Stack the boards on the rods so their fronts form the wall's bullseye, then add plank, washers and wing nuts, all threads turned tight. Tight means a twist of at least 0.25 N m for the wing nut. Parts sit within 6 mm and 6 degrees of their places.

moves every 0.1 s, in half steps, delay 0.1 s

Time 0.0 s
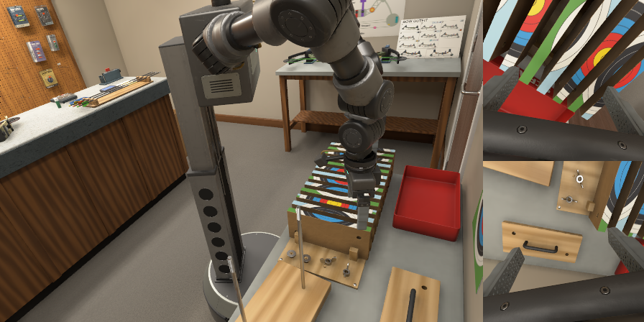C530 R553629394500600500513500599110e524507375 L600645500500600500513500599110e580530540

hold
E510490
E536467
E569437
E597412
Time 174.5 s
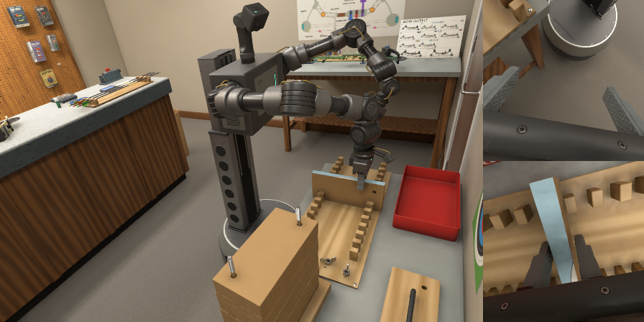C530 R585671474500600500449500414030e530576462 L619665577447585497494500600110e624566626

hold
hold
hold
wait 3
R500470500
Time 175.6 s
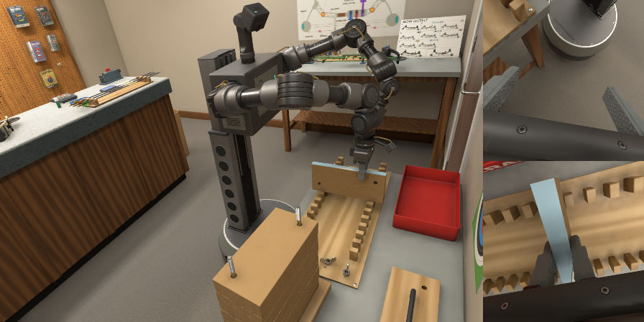C530 R585654473501600500449500414020e527566463 L619665577447585497494500600110e624566626

R500366503504502499500e475402529
R497378509518506490500e448424499
R490400516534514480500e419466457
R473420510542524471500e384504421
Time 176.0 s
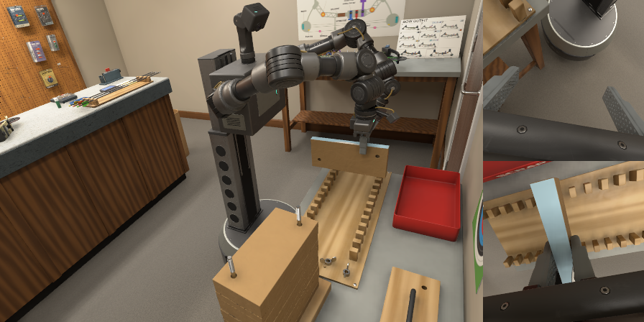C530 R585630476508599511445513417020e517552462 L620665578447584497494500600110e624566626

R458438501543532467500
R436444485542538466500
R419444471541540464500
R406448453535538464500
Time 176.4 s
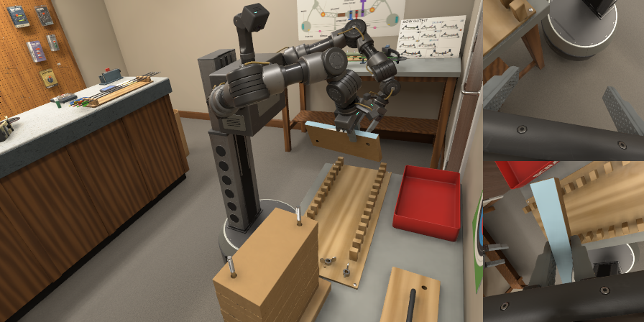C530 R576619474532590530436544437020e495557448 L620665577447585497494500600110e624566626

R402454438529536464500
R400460428526534464500
R400466422524534464500
R401472418519532463500
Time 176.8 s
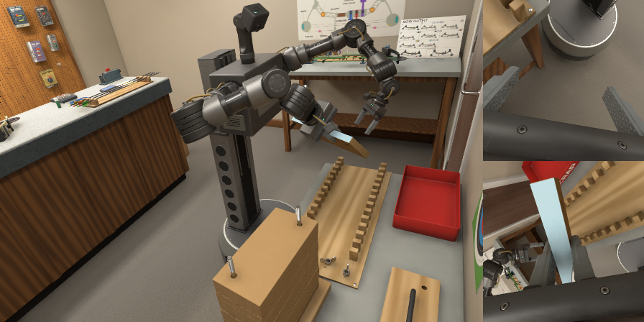C530 R553609460564569534439573468020e448577440 L619665577447585497494500600110e624566626

R404476412518534462500
R410480406516532460500
R412484401514534460500
R417486391511534457500e396578566
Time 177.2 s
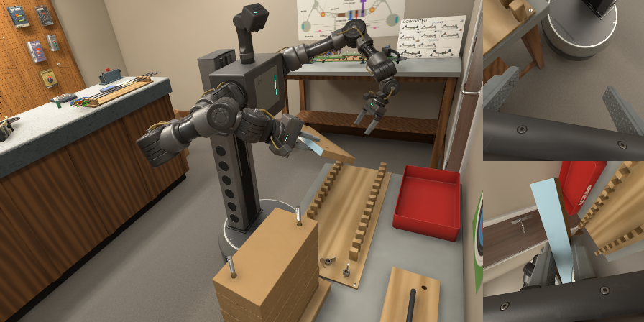C530 R537606443584548525454588487020e425591446 L619665577447585497494500600110e624566626

R419488388508534457500e416570563
R424488384505534458500e434562559
R424490384502536458500e450560552
R424490384500536463500e465552541
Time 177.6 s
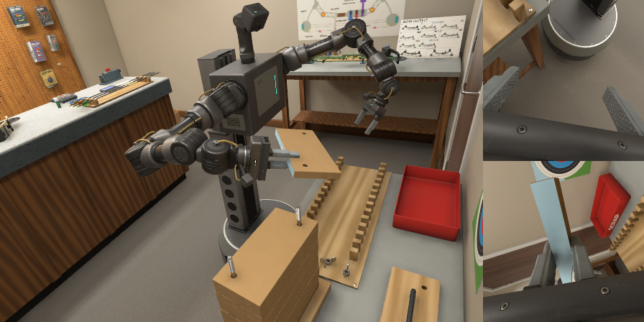C530 R518603417599516501484599499020e404608461 L619665577447585497494500600110e624566626

R422492382498536470500e478542531
R421494381498536479500
R421496381498536487500
R418498381499536496500
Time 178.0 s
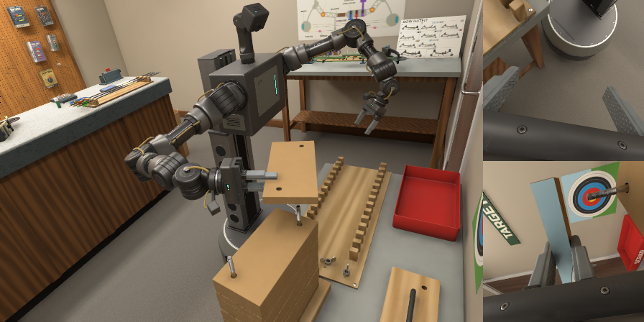C530 R502602393597500476500600500020e401613466 L619665577447585497494500600110e624566626

R421502384500538500500e503498497
R422508388500542500500e506504494
R429516398501544499500
R447524423501536499500
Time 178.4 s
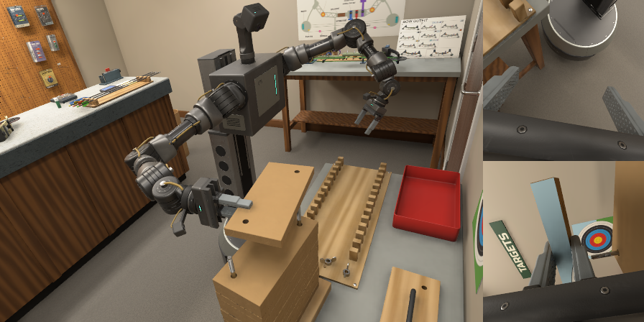C530 R486604371587500451500600500020e402613465 L619665577447585497494500600110e624566626

R468528452500526500500
R487518479
hold
hold
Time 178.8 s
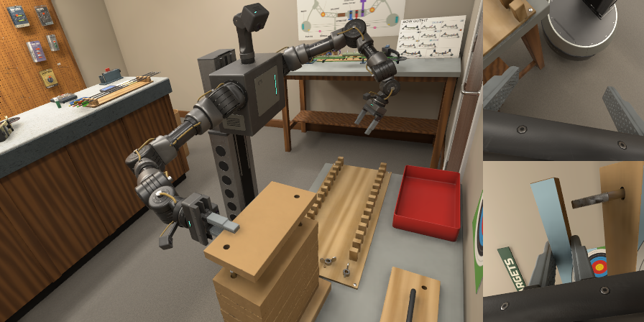C530 R481608364581500441500600500020e402615466 L619665577447585497494500600110e624566626

R501498501501500499500
hold
hold
R501506501
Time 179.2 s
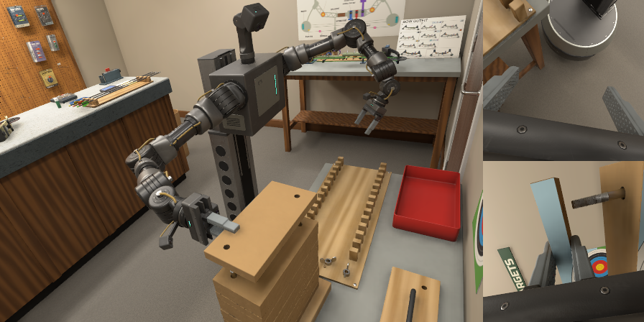C530 R481608364581500441500600500020e402615466 L619665577447585497494500600110e624566626

R501516501
R500524503
R499528501
R499534501501500501500
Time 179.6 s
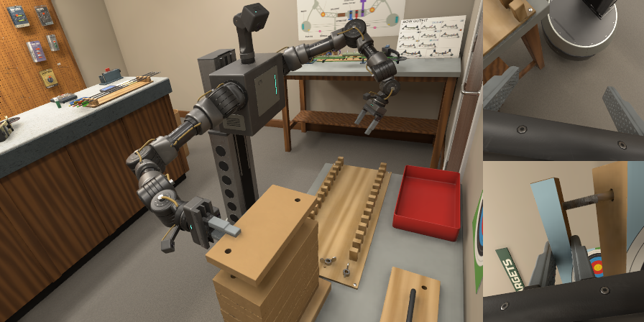C530 R482613365581500441500600500020e402616466 L619665577447585497494500600110e624566626

R500542500504500504500
R501536501506500508500
R501526501506500508510
Re501502499
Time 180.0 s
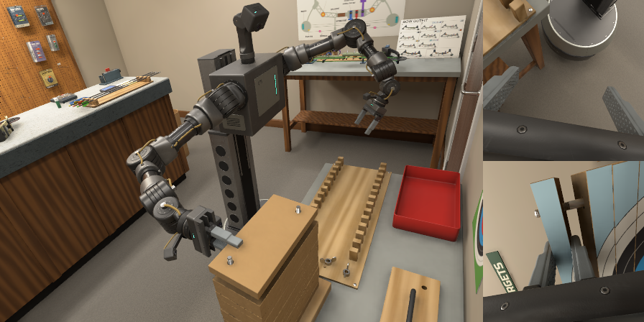C530 R482620365581506441495600503020e402615466 L619665577447585497494500600110e624566626

R499504501
hold
R500500500
hold
